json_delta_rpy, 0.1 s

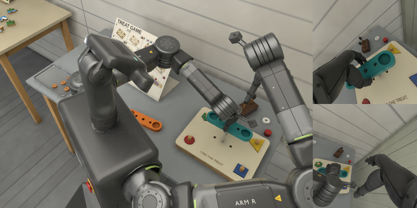R 456 -114 458, 0 0 -100, 100 0 0, 96, tips 15 -12 123, 21 106 124, 4 106 125, -13 107 122, -28 104 102. L 490 -31 164, 0 0 -100, -93 -36 0, 48, tips 15 -14 124, 24 -77 125, 6 -77 125, -10 -42 56, -22 -42 51. Base. Camera -97 -394 1010, 35 55 -76, 85 -53 1

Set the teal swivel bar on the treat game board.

{"left": {"position": {"x": -0.1, "y": -0.1, "z": -4.7}, "grip": 0.35}}
